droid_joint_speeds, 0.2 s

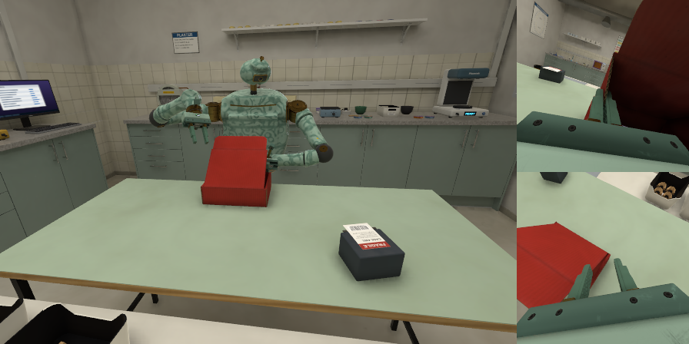R joints 98 50 -65 118 101 -93 48, 556 -158 249, 57 32 -76, 66 -73 18, 41. L joints 65 30 -99 121 -8 -128 145, 512 108 127, 97 9 21, 7 -99 10, 2. Torso joints 249. Base. Camera 1530 220 487, -93 -13 -35, -13 99 -2

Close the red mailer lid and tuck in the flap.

[0.14, -0.15, 0.06, -0.26, 0.71, -0.16, -0.65, 0.63, 0.00, 0.00, 0.00, 0.00, 0.00, 0.00, 0.00, 0.97, 0.000, 0.000, 0.000, 0.00]
